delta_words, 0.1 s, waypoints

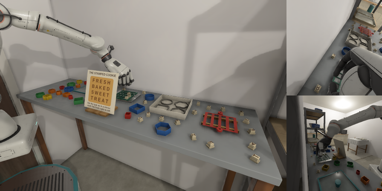R -136 313 913, 1 95 30, 90 12 -42, 8, tips 24 45 155, 25 88 157, 9 62 101, -14 57 91, -31 57 81. Base. Camera 1189, -1 39 92, 100 2 0

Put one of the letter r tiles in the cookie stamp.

R left 7 down 9 away 21 tipaway 5 ccw 2 tipleft 2 close 1t500500500i500499500m500500503r500500501l501500501 B500500500
